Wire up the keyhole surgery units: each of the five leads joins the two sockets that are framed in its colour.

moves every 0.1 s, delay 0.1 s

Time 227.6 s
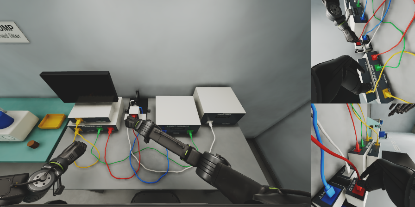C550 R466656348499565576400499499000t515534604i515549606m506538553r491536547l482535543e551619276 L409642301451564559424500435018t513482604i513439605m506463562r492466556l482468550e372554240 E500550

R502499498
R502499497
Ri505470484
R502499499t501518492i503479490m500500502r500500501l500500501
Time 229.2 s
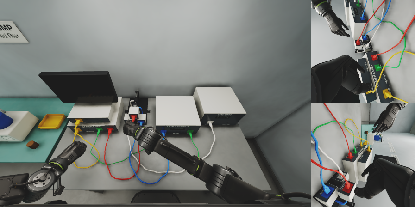C550 R472638328500564577400499501021t512516604i512563605m505536562r492534555l482533550e559624265 L408642301451565558424500435018t513482604i513439605m506463562r492466556l482468550e371554238 E500550

R569498481500509500500
R570502483500511499500
R571503484500512499500
R571503484500513499500
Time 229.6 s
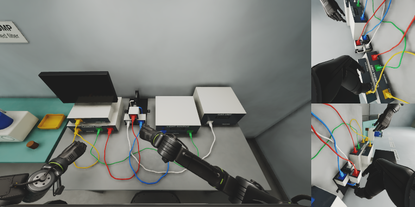C550 R493637322508564576401499510021t512516604i512563605m505536562r492534555l482533550e575624255 L408642301451564558424500435018t513482604i513439605m506463562r492466556l482468550e371554238 E500550

R571503484500514499500
R571503484500514500500
R571504485501515500500
R571504485501515499500
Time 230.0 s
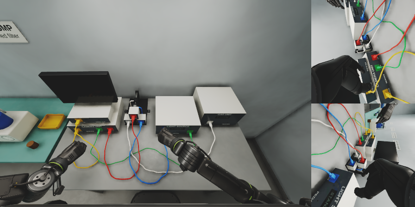C550 R516638317519565574403499525021t512516604i512563605m505536562r492534555l482533550e591619243 L408642301451565558424500435018t513482604i513439605m506463562r492466556l482468550e371554238 E500550

R570504485501515499500
R570503485500515499500
R571503485500515499500
R571503485500515499500
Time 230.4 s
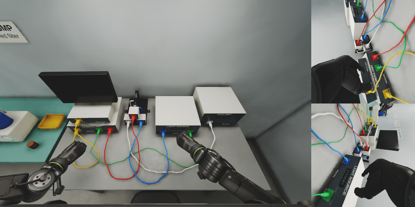C550 R539640312530565570409499540021t512516604i512563605m505536562r492534555l482533550e605609230 L408642301451564558424500435018t513482604i513439605m506463562r492466556l482468550e371554239 E500550

R571504485500515499500
R571504485500514500500
R570503485501513499500
R568503485501511499500
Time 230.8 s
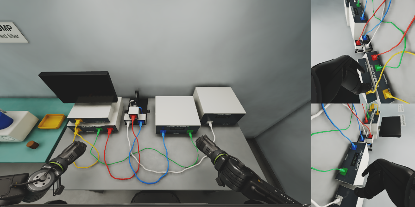C550 R562641308541565564416499554021t512516604i512563605m505536562r492534555l482533550e615595219 L408642301451564558424500435018t513482604i513439605m506463562r492466556l482468550e371554239 E500550

R564503486500509499500
R558503487500508499500
R551502489500506499500
R543502490
